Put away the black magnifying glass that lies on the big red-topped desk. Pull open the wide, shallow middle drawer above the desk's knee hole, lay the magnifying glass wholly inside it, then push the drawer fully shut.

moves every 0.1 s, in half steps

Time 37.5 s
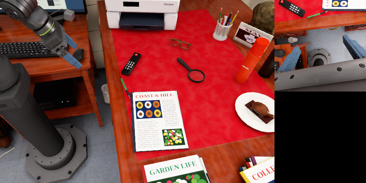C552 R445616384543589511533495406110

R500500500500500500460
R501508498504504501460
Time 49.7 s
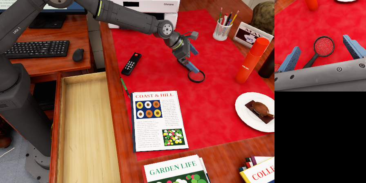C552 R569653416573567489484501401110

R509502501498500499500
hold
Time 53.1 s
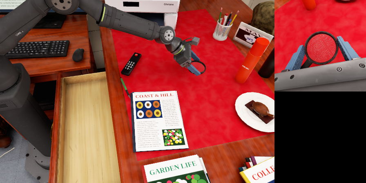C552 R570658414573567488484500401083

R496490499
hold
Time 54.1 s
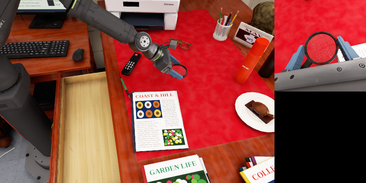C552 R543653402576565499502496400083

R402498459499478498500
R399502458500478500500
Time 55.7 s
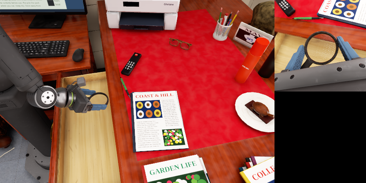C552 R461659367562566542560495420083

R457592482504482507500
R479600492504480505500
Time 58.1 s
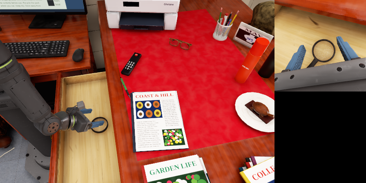C552 R452685364558565549569494428070

R446432460499516496470
R429460444499520498500
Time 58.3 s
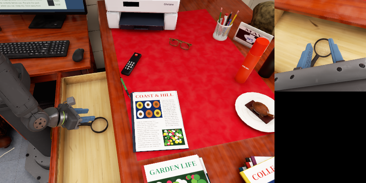C552 R447677360561565545564492424040

R419484435500524500500
R416498430501524502500
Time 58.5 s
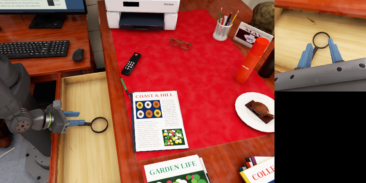C552 R440674355565564541559492420040

R413506428501524502500
R415506428500524500500
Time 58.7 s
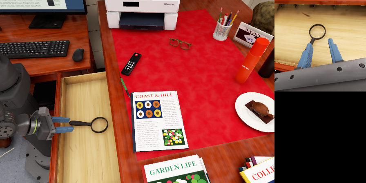C552 R428675345568565534550493414040

R415506428498526499500
R415508428498528499500
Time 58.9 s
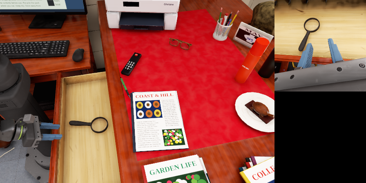C552 R419675338572564527541492409040

R418520429499528498500
R425536433501526496500
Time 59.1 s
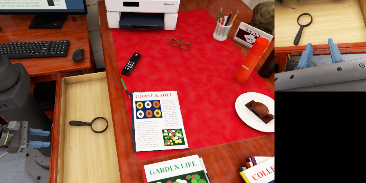C552 R410677330575563519531491405040

R445564450507522496500
R468588470511518496500
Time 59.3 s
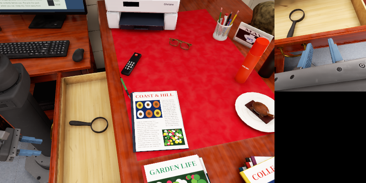C552 R404683324578561514523493403040

R496598489512510498500
R517590501510504497500
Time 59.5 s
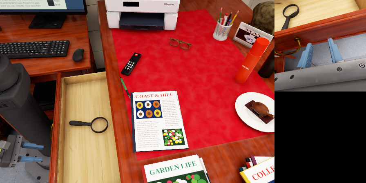C552 R403693323579560513519497402040

R534562508508500498500
R543528510503498497500
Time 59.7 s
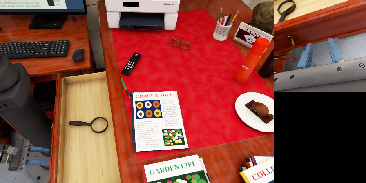C552 R406701324580558515519500402040

R545510509
R545502509499498498500
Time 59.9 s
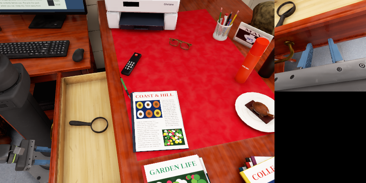C552 R411702325580558516519500402040

R554498513
R576498517
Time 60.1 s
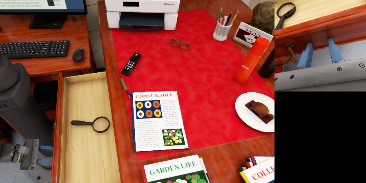C552 R414702325580557516520500402040

R594498519
R598498520
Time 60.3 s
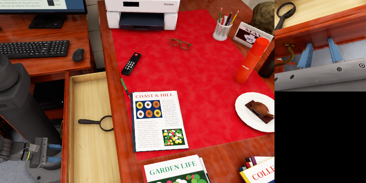C552 R425702328580558516520500402040

R601498522
R601498522
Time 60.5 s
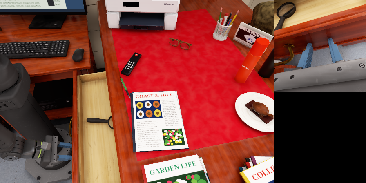C552 R435702330580558516520500402040

R603498521
R601498522
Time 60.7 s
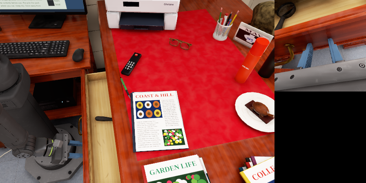C552 R445702332580558516520500402041

R601498522
R603498521
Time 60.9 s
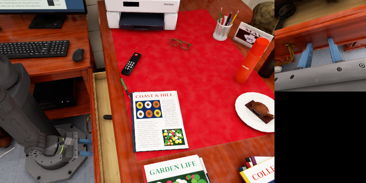C552 R452702333580558516520500402040

R603498521
R598498520
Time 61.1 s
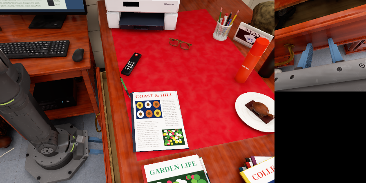C552 R465702336580558516520500402040

R585498518
R567498515
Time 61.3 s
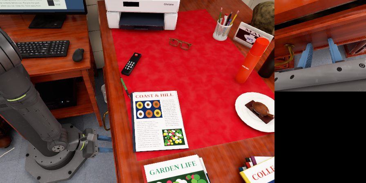C552 R474702338580558516520500402040

R551498510
R542498508
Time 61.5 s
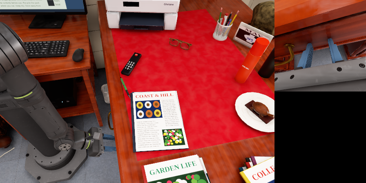C552 R478702339580558516520500402040

R526498504
hold
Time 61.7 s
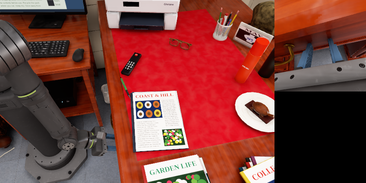C552 R481702339580558516520500402040

R509498501
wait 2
R513498502
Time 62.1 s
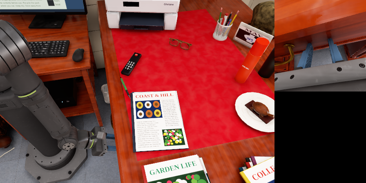C552 R481702339580558516520500402040

R515498502
R518498503
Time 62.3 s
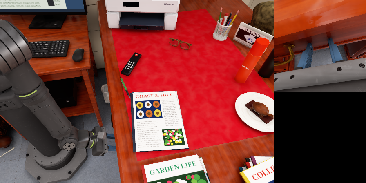C552 R481702339580558516520500402040

R516498504
R516498504
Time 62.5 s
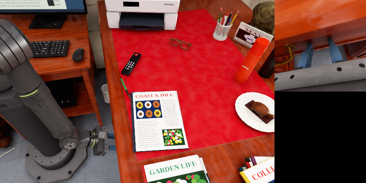C552 R482702339580558516520500402040

R516498504
R520498502
R500500500500500500500
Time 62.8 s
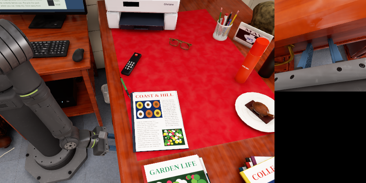C552 R482702339580558516520500402040

hold
hold
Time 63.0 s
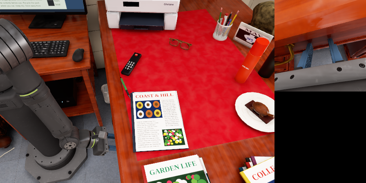C552 R482702340580558516520500402040

hold
hold
hold
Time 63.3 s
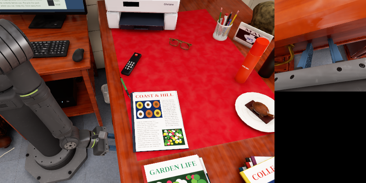C552 R482702340580558516520500402040

R488498495501500498500
R472496492501500498540
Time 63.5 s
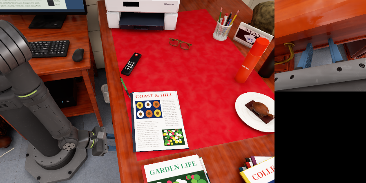C552 R480702339580557517520500402040

R451494490500500500540
R436488488500500500540
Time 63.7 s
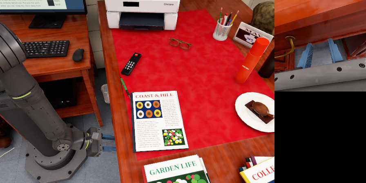C552 R474701338580557517520500402040

R426474483500500500540
R426464483500500500540
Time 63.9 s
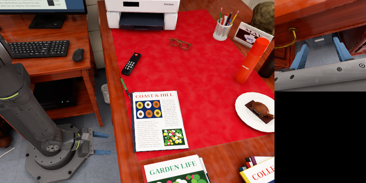C552 R466698336580557516520500402076

R438458488500500500520
R449456490
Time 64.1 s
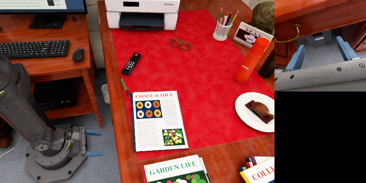C552 R460693335580557516520500402085

R470468492
R484480495
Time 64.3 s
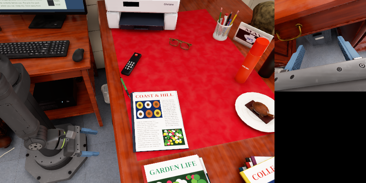C552 R457690334580557516520500402085

R494492500
R498496501
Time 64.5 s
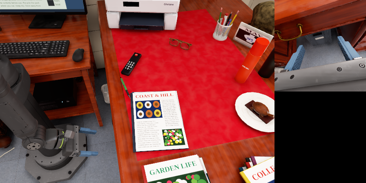C552 R456689334580557516520500402085

hold
hold
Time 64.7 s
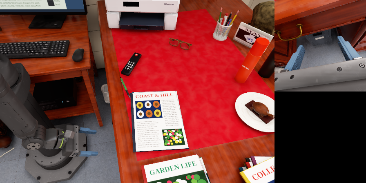C552 R456689334580557516520500402085

hold
hold
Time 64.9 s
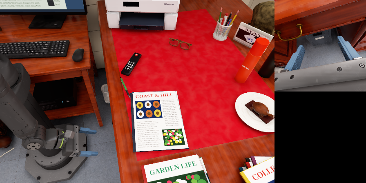C552 R456689334580557516520500402085

hold
hold
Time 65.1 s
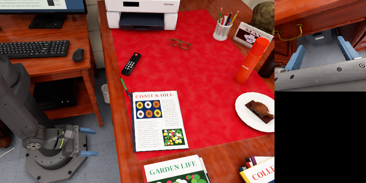C552 R456689334580557516520500402085

hold
hold
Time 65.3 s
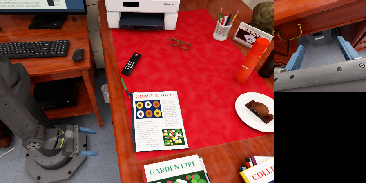C552 R456689334580557516520500402085

done
